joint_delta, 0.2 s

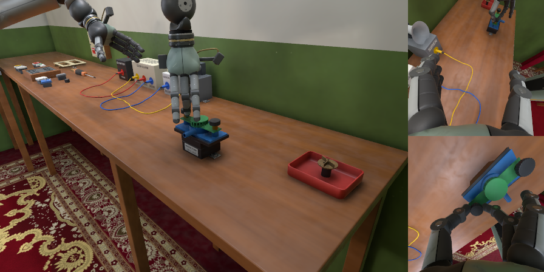R joints 121 7 -122 95 -65 30 -64, 514 -45 100, -4 -8 -100, -52 -85 9, 19, tips 0 -18 145, 23 85 141, 0 18 147, -23 85 142. L joints 20 81 -4 109 -69 37 148, 486 318 190, 24 -77 -59, -93 -37 9, 126, tips 0 76 145, 23 -74 147, 0 -74 147, -23 -74 147. Torso joints 612. Base. Camera 199 -604 335, 49 75 -44, 83 -56 -5

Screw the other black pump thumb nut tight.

R468520541484461491725485t500512495i500493503m500480492r500496502 L499501501499500501499500 B500500500
